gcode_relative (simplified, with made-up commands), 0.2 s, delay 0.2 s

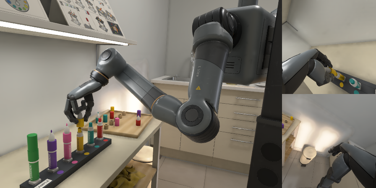R 380 -424 282, 0 -1 -100, 100 -1 0, 96, tips 17 -13 122, 29 106 123, 6 107 125, -18 107 121. L 370 494 146, 0 1 -100, -29 -96 0, 16, tips 17 -29 123, 25 -62 124, 6 -62 124, -14 -42 56. Base. Camera -230 813 358, 69 -70 -18, -71 -71 4

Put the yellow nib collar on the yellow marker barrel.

T2 G91 G1 X-0.5 Y0.6 Z-9.8 A0.4 B0.0 C0.0 S1.4
